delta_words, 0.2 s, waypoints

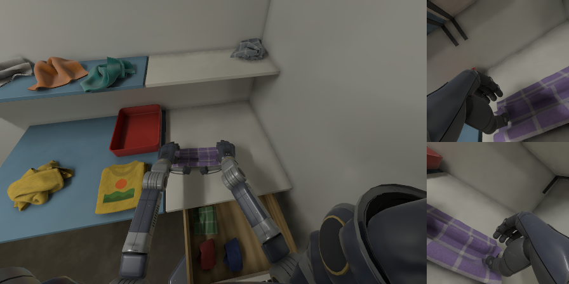R 28 650 437, -12 89 45, -2 -45 89, 34, tips 15 21 124, 21 71 125, 4 71 125, -12 70 122, -28 72 109. L -173 647 428, 10 88 46, 10 46 -88, 32, tips 16 -23 124, 21 -70 126, 4 -70 125, -12 -71 122, -28 -72 109. Base. Head -10 52. Camera 1440, 0 79 61, 100 0 0

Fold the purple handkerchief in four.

R up 3 away 5 close 3t500502500i500500500m500500500r500501500l500501500 L away 2 close 1t499499500i500500500m500500500r500500500l500501501
